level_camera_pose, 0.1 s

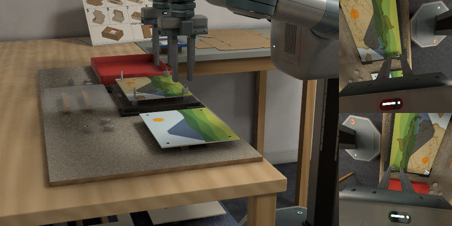R -23 352 1608, -1 100 0, -97 -1 -26, 31. L 32 353 1401, -1 100 -1, 97 1 26, 31. Base. Camera 452, 0 31 95, 100 1 0
R494588652499600500403499474031 L508588600499600499597501526031 B500500500

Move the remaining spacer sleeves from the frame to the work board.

R497588652500600500403500474031 L510588602500600500597500526031
